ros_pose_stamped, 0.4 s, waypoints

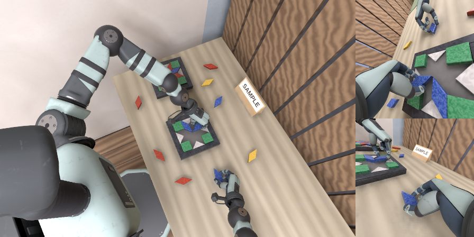R 435 -140 15, -17 57 -80, 96 29 0, 15, tips 12 20 104, 13 58 105, 6 37 62, -8 34 56. L 487 77 39, 0 -1 -100, -56 83 -1, 14, tips 13 -21 104, 13 -56 105, 6 -38 53, -8 -36 47. Base. Camera 234 -135 906, 21 31 -93, 83 -56 0
right_pose: {position: {x: 0.4353, y: -0.1395, z: 0.0151}, orientation: {x: -0.565, y: -0.763, z: -0.188, w: 0.251}}
right_gripper: {position: 0.0154}
right_thumb: {thumb_x: 0.0125, thumb_y: 0.0195, thumb_z: 0.1045}
right_index: {index_x: 0.0125, index_y: 0.0583, index_z: 0.1052}
right_middle: {middle_x: 0.0055, middle_y: 0.0367, middle_z: 0.0621}
right_ring: {ring_x: -0.0082, ring_y: 0.0336, ring_z: 0.0557}
left_pose: {position: {x: 0.4873, y: 0.0767, z: 0.0392}, orientation: {x: 0.291, y: -0.957, z: 0.004, w: 0.001}}
left_gripper: {position: 0.0135}
left_thumb: {thumb_x: 0.0128, thumb_y: -0.0209, thumb_z: 0.1042}
left_index: {index_x: 0.0128, index_y: -0.0561, index_z: 0.1051}
left_middle: {middle_x: 0.0056, middle_y: -0.0379, middle_z: 0.0526}
left_ring: {ring_x: -0.0084, ring_y: -0.0364, ring_z: 0.0469}
base: {forward: 0.0000, left: 0.0000, turn_left: 0.000}

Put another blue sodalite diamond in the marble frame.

right_pose: {position: {x: 0.4355, y: -0.1390, z: 0.0140}, orientation: {x: -0.565, y: -0.764, z: -0.185, w: 0.252}}
right_gripper: {position: 0.0000}
right_thumb: {thumb_x: 0.0138, thumb_y: 0.0318, thumb_z: 0.1021}
right_index: {index_x: 0.0138, index_y: 0.0474, index_z: 0.1029}
right_middle: {middle_x: 0.0056, middle_y: 0.0368, middle_z: 0.0567}
right_ring: {ring_x: -0.0082, ring_y: 0.0336, ring_z: 0.0523}
left_pose: {position: {x: 0.4873, y: 0.0767, z: 0.0372}, orientation: {x: 0.287, y: -0.958, z: -0.001, w: 0.001}}
left_gripper: {position: 0.0000}
left_thumb: {thumb_x: 0.0137, thumb_y: -0.0315, thumb_z: 0.1014}
left_index: {index_x: 0.0139, index_y: -0.0452, index_z: 0.1023}
left_middle: {middle_x: 0.0056, middle_y: -0.0380, middle_z: 0.0525}
left_ring: {ring_x: -0.0084, ring_y: -0.0365, ring_z: 0.0469}
base: {forward: 0.0004, left: -0.0003, turn_left: -0.001}
